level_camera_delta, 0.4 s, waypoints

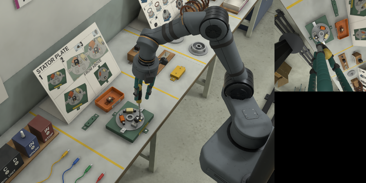R 23 1070 971, -8 100 3, -95 -9 30, 38. Base. Camera 1274, 0 73 68, 100 -1 0

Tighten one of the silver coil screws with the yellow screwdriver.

R498502499499597500484 B500500500
